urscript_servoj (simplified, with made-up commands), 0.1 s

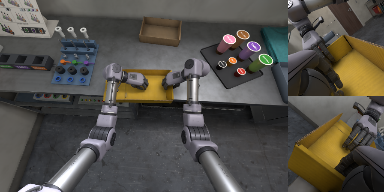R joints 33 -3 74 37 -104 -80, 556 -137 864, 1 3 -100, -4 100 3, 19, tips 15 32 123, 22 66 125, 5 66 124, -12 65 121, -31 63 110. L joints 29 -8 74 51 -94 -78, 546 30 859, 2 -35 -94, -1 94 -35, 4, tips 16 -40 124, 21 -59 125, 5 -59 126, -12 -59 122, -31 -60 109. Torso joints 476. Base. Head 3 69. Camera 218 3 1564, 36 2 -93, 6 -100 0
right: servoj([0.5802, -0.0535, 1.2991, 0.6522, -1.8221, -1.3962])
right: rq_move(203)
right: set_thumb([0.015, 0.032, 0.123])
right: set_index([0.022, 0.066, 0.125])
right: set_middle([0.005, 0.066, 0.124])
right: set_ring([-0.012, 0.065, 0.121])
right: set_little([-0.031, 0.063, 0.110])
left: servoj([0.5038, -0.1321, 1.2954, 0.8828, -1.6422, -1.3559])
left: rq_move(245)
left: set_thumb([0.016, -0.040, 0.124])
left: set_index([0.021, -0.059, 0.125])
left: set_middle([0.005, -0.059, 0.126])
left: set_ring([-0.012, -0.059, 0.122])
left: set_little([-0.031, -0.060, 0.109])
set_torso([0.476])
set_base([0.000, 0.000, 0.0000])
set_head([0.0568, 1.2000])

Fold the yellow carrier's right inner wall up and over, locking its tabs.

right: servoj([0.5600, -0.0137, 1.2979, 0.7470, -1.8041, -1.3912])
right: rq_move(244)
right: set_thumb([0.019, 0.061, 0.110])
right: set_index([0.021, 0.049, 0.119])
right: set_middle([0.005, 0.057, 0.121])
right: set_ring([-0.012, 0.063, 0.121])
right: set_little([-0.032, 0.064, 0.110])
left: servoj([0.4752, -0.1289, 1.2864, 0.8784, -1.6306, -1.3732])
left: rq_move(146)
left: set_thumb([0.015, -0.002, 0.126])
left: set_middle([0.005, -0.058, 0.125])
set_torso([0.474])
set_base([0.000, 0.000, -0.0001])
